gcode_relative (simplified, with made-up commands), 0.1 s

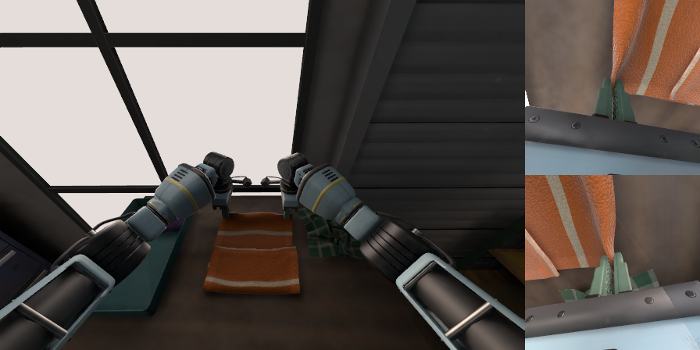R 607 -89 41, -7 1 -100, 100 -2 -7, 6. L 611 135 41, -7 0 -100, -100 3 7, 4. Base. Head 0 38. Camera 187 0 553, 79 0 -61, 0 -100 0

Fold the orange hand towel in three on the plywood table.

T1 G91 G1 X-7.6 Y0.0 Z5.9 A0.0 B-3.0 C0.0 S7.6
T2 G91 G1 X-7.6 Y1.0 Z6.9 A0.0 B-3.0 C0.0 S1.4
